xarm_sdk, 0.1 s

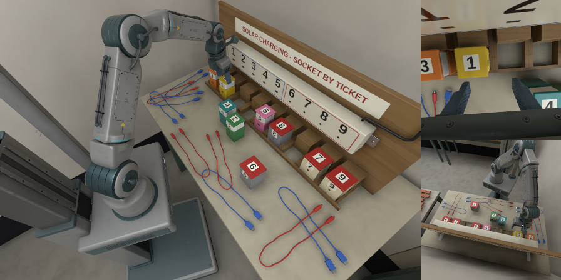R 516 418 158, 16 5 -99, 31 -95 0, 67. Base. Camera 314 -368 784, 7 60 -80, 96 -25 -10
arm.set_servo_cartesian([515.8, 418.2, 157.8, 179.9, -9.9, 18.2])
arm.set_gripper_position(516)
base.move(0.0, 0.0, 0.0)

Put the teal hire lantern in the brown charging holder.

arm.set_servo_cartesian([497.6, 359.1, 169.2, 179.9, -11.9, 18.1])
